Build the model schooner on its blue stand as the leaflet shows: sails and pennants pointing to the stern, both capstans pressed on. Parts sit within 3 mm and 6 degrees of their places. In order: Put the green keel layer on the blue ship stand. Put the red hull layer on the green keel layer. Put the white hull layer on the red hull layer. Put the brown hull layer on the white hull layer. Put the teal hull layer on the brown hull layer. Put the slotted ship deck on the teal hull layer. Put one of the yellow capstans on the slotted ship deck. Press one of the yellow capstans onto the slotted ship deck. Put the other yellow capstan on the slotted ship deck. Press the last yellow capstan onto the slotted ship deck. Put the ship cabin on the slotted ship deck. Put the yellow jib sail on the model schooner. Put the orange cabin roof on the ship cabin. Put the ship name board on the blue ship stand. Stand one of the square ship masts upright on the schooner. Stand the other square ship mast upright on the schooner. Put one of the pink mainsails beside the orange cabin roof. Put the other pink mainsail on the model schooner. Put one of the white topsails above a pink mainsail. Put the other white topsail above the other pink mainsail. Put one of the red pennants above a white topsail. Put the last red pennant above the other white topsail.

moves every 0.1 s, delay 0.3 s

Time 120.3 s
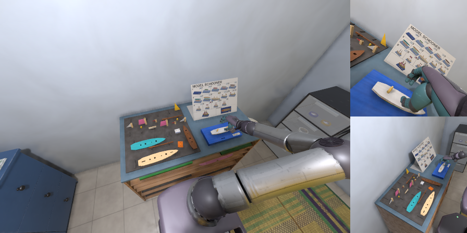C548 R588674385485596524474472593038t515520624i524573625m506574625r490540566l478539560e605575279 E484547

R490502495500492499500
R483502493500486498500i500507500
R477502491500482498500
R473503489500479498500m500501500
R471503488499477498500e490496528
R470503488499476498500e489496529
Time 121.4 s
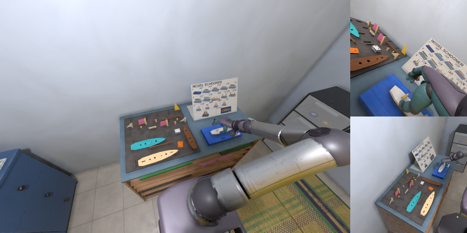C548 R573676380481597517438475574055t515512624i524582625m506582625r490540566l478539560e601572287 E484547

R469503488499476497500
R470503488499475498500
R470503488499475498500
R470503488499475498500
R469503488499475497500
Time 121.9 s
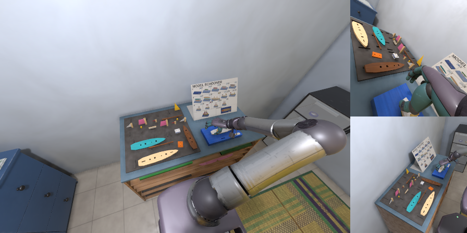C548 R562677376480598509416478550055t515512624i524582625m506582625r490540566l478539560e598571295 E484547

R469503488499476497500
R469503488500476497500
R469503488500476498500
R469503488500475498500
R469503488499475498500
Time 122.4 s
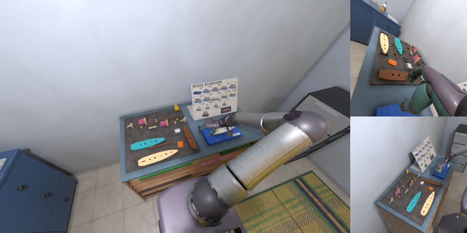C548 R550678371482598502404482519055t515512624i524582625m506582625r490540566l478539560e593571303 E484547

R469503489499475497500
R470504489499476497500
R473510490499479498500
R477515491500483499500
R485519493500489499500
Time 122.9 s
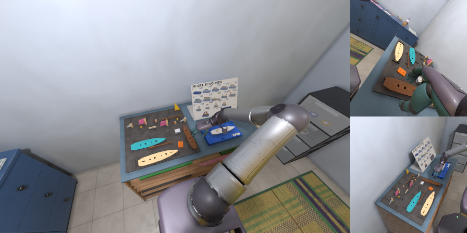C548 R538679367485599496402485486055t515512624i524582625m506582625r490540566l478539560e587572312 E484547

R492518495
R497515497
R499510498500499500500
R500507499
R500504499
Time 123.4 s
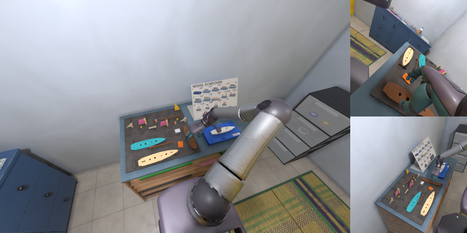C548 R531685364488599493406487468055t515512624i524582625m506582625r490540566l478539560e584576319 E484547

hold
hold
hold
R501507496
R502513493500500499500
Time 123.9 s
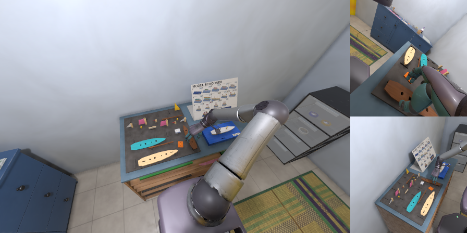C548 R531687364488599492406487468055t515512624i524582625m506582625r490540566l478539560e584577320 E484547

R502519492
R502520493
R501517495
R500513497
R500508498
hold
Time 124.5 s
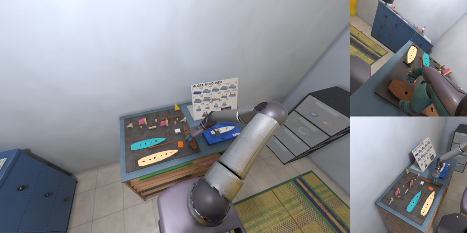C548 R532693362489599492406487468055t515512624i524582625m506582625r490540566l478539560e585580321 E484547

hold
Rt500500501
hold
hold
hold
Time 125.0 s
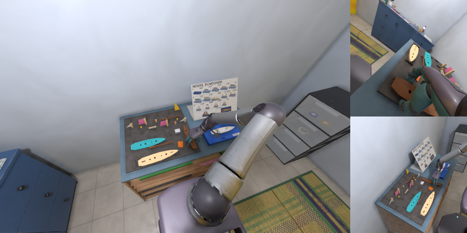C548 R532695362489599492406487468055t515512624i524582625m506582625r490540566l478539560e585582321 E484547

hold
Rt499499500
hold
Rt499498500
Rt500498500
hold
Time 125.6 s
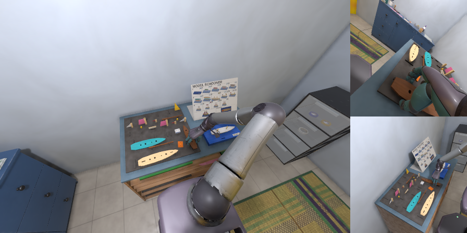C548 R532695362490599492406488468055t515512625i524582625m506582625r490540566l478539560e585581321 E484547

Rt500504500i500495500m500495500
hold
Rt500505500i500495500m500495500
Ri500495500m500495500
Rt500504500
Rt500505500i500497500
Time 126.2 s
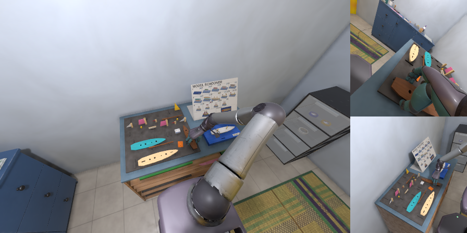C548 R532695362490599492406488468049t515513625i524578625m506578625r490540566l478539560e585581321 E484547

Rt500501500i499500500m500499500
Rt501513498i499495499m500494498r500500498l501500499
Rt502524495i499489498m500488496r500500497l501500497
Rt502532492i499485497m500485495
Rt502530492i499487497r500500497l500500497
R499500499t501528493i499486497r500500497
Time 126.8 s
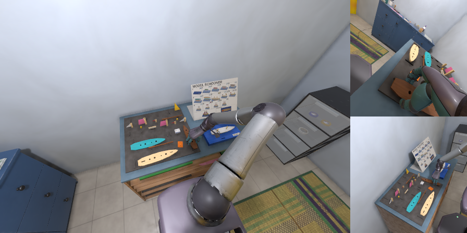C548 R532695362490599492406488468042t515516624i523573625m506574625r490540565l479539559e585581321 E484547

R499499499t501525494i499488497m499487496r500500497l500500498
R499496499t500522495i499489498m499489497r500500497l501501498
R499494499t500518497i499491499m499490498l501501498
R500492498t500516497i499493499m500492498r500501497l500501498
R500492498t501513498m500492498l500500498
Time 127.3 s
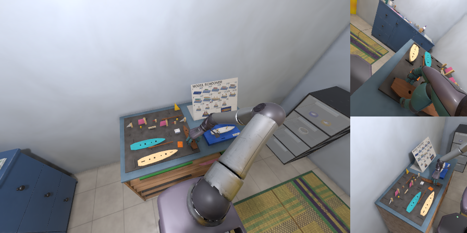C548 R532695362489599492406488468041t515517624i524572625m506573625r490540560l479540555e585581321 E484547

R500492498t501511498i499495499m500493498l500501498
R500493499t501510499m500494499r499501499
R500495499l500501499
R500497499t500514498i500494499m499492498r500501499
Rt501515498r500502499
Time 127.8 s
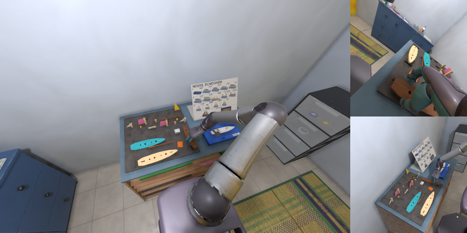C548 R532692362489599492406487468042t515516624i524573625m507574626r490541557l479541552e585579320 E484547

hold
hold
Rt500513498m500493498
hold
hold
hold
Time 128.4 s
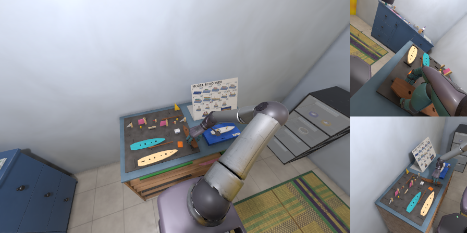C548 R532691362489599492406487468042t515516624i524572625m506573626r490543556l478542551e585579320 E484547

hold
R502491500500502500500
R504482501500505499500
R510476503501512499500
R515476505501517498500
R520478507501522498500e500482484
R522479509501524497500e499482485
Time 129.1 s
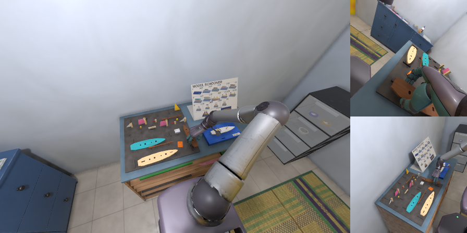C548 R533688362490599492405488470042t515516624i524572625m506573626r490543556l478542551e585575317 E484547

R523481509501525497500
R523482509501525497500
R523484508501525497500
R523485509501525497500
R523486509501525497500
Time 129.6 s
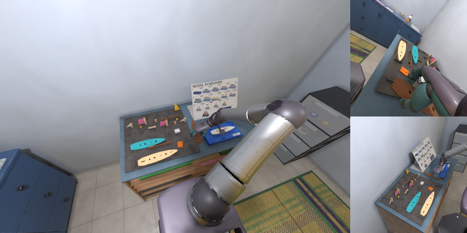C548 R541679366491600496400491500042t515516624i524572625m506573626r490543556l478542551e586566308 E484547

R523487509501525497500t501512498
R523488509502525497500
R523490509502525497500
R523491509502525497500t501514498i499494499m500493497
R523492509501524497500m500492497
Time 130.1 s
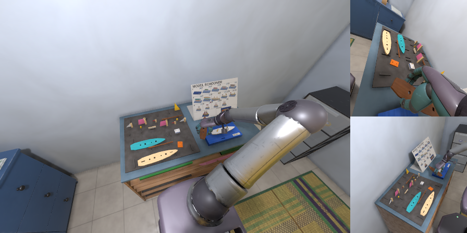C548 R550673371495600500406495533042t515516624i524572625m506573626r490543556l478542551e586560300 E484547

R523492509501525497500
R523493509501525496500t501516498i499493499
R523494509501525496500t501517498
R522496508501525497500m500491497
R522497509501525497500
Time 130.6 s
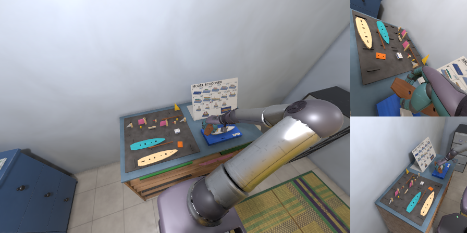C548 R559670375499600502422498563042t515516624i524572625m506573625r490543556l478542551e584555294 E484547

R522498509501525497500t501515498m499492498
R522499509501525497500t501513498i500494499m499493498
R522501509501524497500t501512498i500495499
R520508508501521497500m500494498
R516514506501518497500t500511498
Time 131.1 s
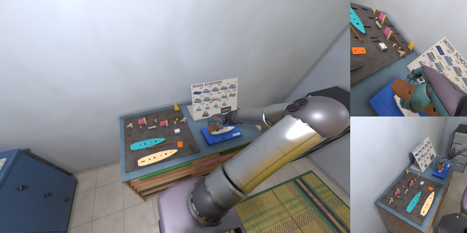C548 R568668379504600502448500585041t515516625i523572625m506573625r490543556l478542551e580551293 E484547

R511518503t500513498m500493498
R505518501t500515498i499494499
R502515499t501517498i499493499m500492498
R500510499501501499500
R500507498
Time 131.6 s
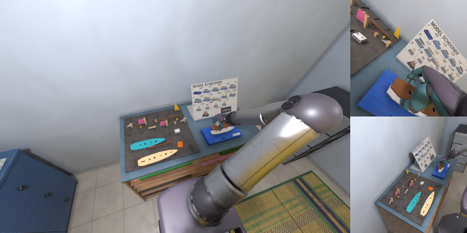C548 R575672382508600502470501596042t515516624i524572625m506573625r490543556l478542551e581553296 E484547

Rt500514498
R500503498500500500500t500512498i500494499m500493498
Rt500511498i500495499
Rt500510499
Rm499494498
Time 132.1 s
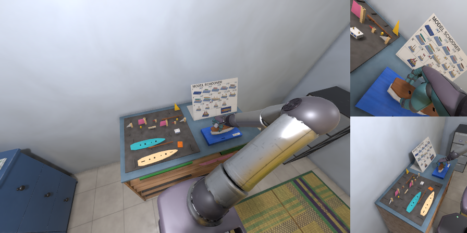C548 R575676383509600502472500596041t515516625i523573625m507574626r490543556l478542551e583555297 E484547

Rt501512498m499493498
Rt501513498i499495499
Rt501514498
R499502498500501500500t501514498i499494499m500492498
R499503497t501515498
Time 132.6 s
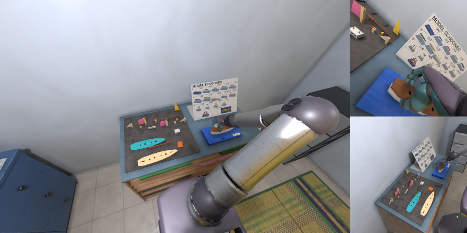C548 R575676383509600502472501596042t515516625i524572625m506573626r490543556l478542551e583556297 E484547

R499505497i500493499
R500507498
R500511498
R500515498
R500518498t500513498i499495499m499493498
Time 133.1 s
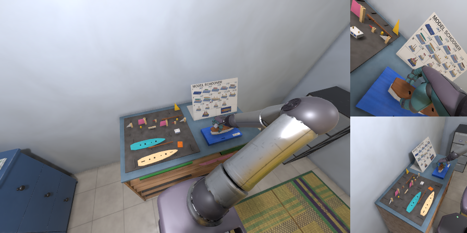C548 R575677382509600502473501596042t515516625i524572625m506573626r490543556l478542551e584556297 E484547

R500519498
R500517498t501512499
R499513498
R499508498
hold
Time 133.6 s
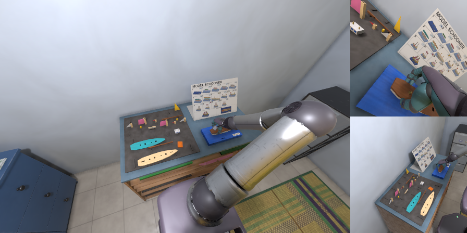C548 R575683382509600502472501596042t515516624i524572625m506573626r490543556l478542551e588562299 E484547

hold
Rm500494498
Rt501511498
Ri500496499
hold
R500501498t501514498i500495499m500493498
Rt501517497i499493499m500491497
R500502498t501519497i499492499
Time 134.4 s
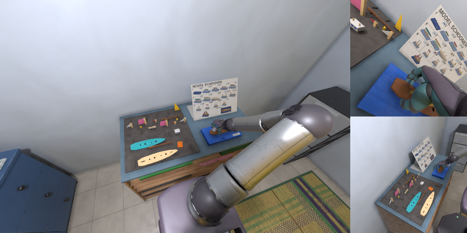C548 R575685382509600502472501596041t515516624i524572625m506573625r490543556l478542551e589563299 E484547

Rt501518497
hold
Rt501517497
Rt501516498i499493499
hold
Rt501515498m500492498
Rt500508499i500497499m500496499
R500501497t500501500i501500500m499500500
R500499497t500498500i500502500m500502500
R500498498t500496500i500504500m500504500
R498492498t500490500i499513500m500512500r500499502l500499501
R496484498t500485500i500519500m500518500r500500504l501497503
R485480496t500490500i500514500m500514500r500499504l500498505
R466484493r500497504l500499503
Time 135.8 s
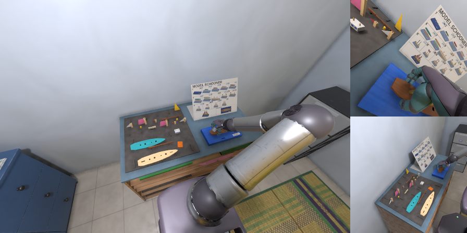C548 R575685382509600502473501596052t515511625i524578625m506579626r490543556l478542551e589563299 E484547

R448491490500500501500m500501500r500498504l500500502
R436497488r500499505l501500502
R431500487t500501500
R430501487500500502500l500500502e478499526
R429502486r500500501l500500502e478501528
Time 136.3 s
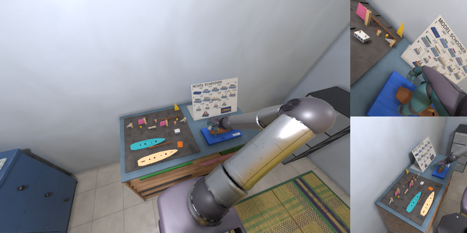C548 R565679381508600502473501596076t515501624i524592625m506592626r490540563l478539556e584557298 E484547

R429502486e477503531
R429502486499499502500l501500502e474504534
R429501486e471505536
R429501487500499502500e469507537
R430501487e465508538
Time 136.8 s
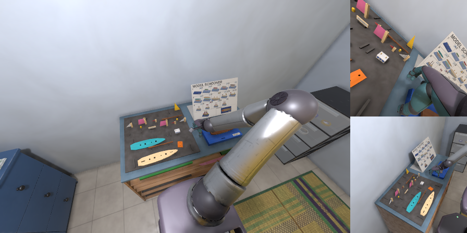C548 R534679376506600502472500596075t515501624i524592625m506592626r490540566l479539559e576556306 E484547

R430502487500500502500e462510538
R430502487e460511538
R429501486500500502500e458513537
R429501486e456514536
R430501487500499502500e453515534
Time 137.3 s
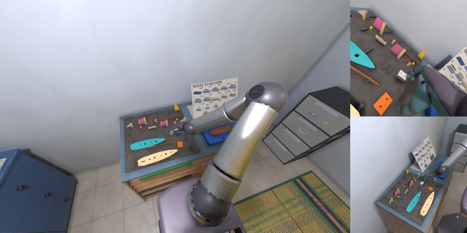C548 R507679372504600501472500596075t515501624i524592625m506592626r490540566l479539560e564557318 E484547

R430501487e451517533
R430501487e450519531
R430501487500500502500
R430501487
R430501487
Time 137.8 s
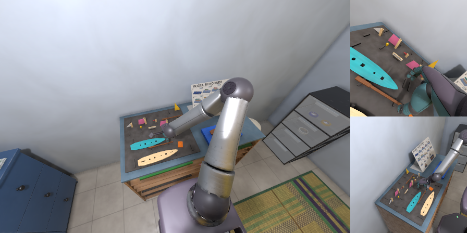C548 R479680367502600501471499596075t515501624i524592625m506592626r490540566l479539560e548561330 E484547

R436505488500499501500e450525520
R447512490
R464517492
R480519495500500501500
R492516497
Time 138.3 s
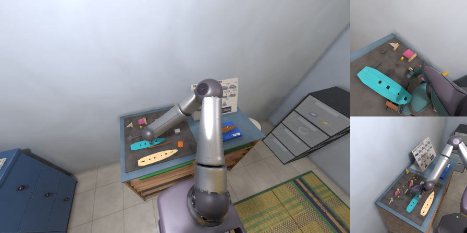C548 R453681363501600501471499596075t515501624i524592625m506592626r490540566l479539560e528568337 E484547

R498512499
R500508499
R501506499
hold
hold
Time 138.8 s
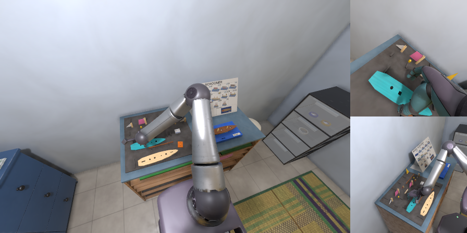C548 R447687361500600501471499596075t515502624i524592625m506592626r490540566l479539560e523574340 E484547

hold
hold
hold
hold
R502500500
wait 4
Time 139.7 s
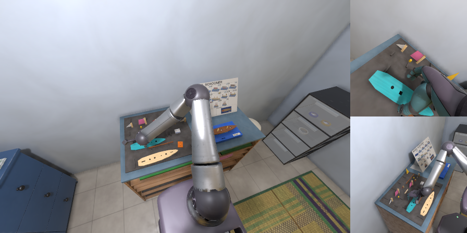C548 R447688362500600501471499596075t515502624i524592625m506592626r490540566l479539560e523575340 E484547

R502508500501500501500
R503516501
R503522500
R502522500
R500517501e497521509
R500512504
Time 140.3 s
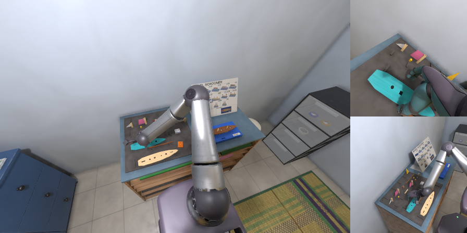C548 R448691362499600502471498596075t515502624i524592625m506592626r490540566l479539560e522577342 E484547

R499507507
R499503508
R499499506
R500494501t501501500
R502486498
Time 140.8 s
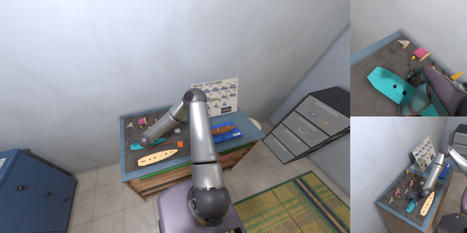C548 R447695364499600502471498596076t515501624i524592625m506592626r490540566l479539560e522581344 E484547

R503478495
R503477494
R502480495
R501488496
R501494497
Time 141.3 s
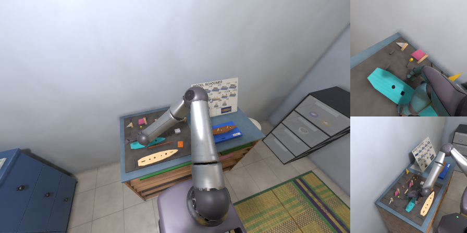C548 R447690364499600502471498596075t515502624i524592625m506592626r490540566l479539560e523577341 E484547

hold
hold
hold
hold
hold
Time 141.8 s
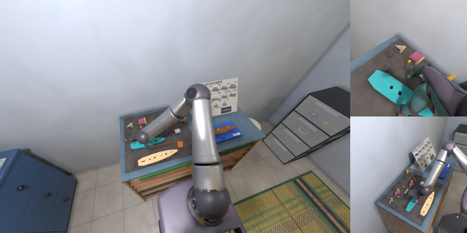C548 R447687363499600502471498596075t515502624i524592625m506592626r490540566l479539560e523574340 E484547

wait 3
R501509499500502500500
R501517499500503500500e493520510
R501523499e492526512
R501523500501502500500e493526512
R500518501
R500513503
R499508505
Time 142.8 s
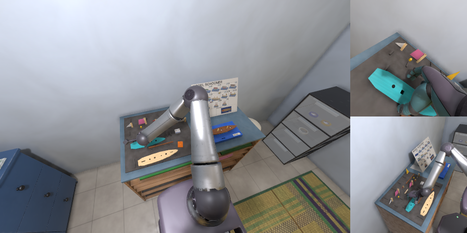C548 R447692364500600502473498596075t515502624i524592625m506592626r490540566l479539560e522579342 E484547

R499504507
R500499504
R501494500
R502485496t500501500
R502478494
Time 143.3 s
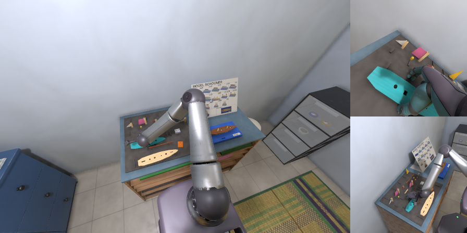C548 R447696366500600502474498596076t515501624i524592625m506592626r490540566l479539560e520582344 E484547

R502477495
R502481495
R502488497
hold
hold
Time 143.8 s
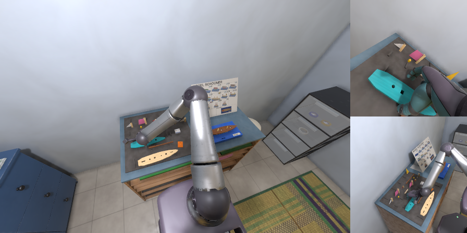C548 R447689364499600503474497596075t515502624i524592625m506592626r490540566l479539560e522576341 E484547

hold
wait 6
R501507497499500500500t500504500i500499500m500499499
R502514496t500514500i500494500m500494499r500500498l500500498e498518509
R502520496t500506500i500498500m500498500r499500500l500500499
R502520497t500516499i500491500m500491499r500500498l500500498
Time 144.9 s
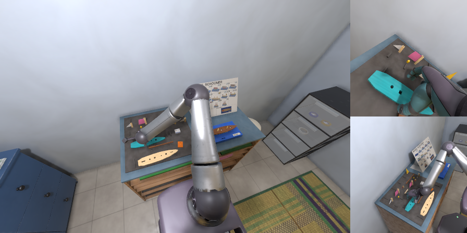C548 R447687364499600502474497596075t515502624i524592625m506592626r490540566l479539560e522575340 E484547

R501517498t499495500i500499500m500499500r500500501l500500501
R501513498
Ri500503500
Rt500496500
hold
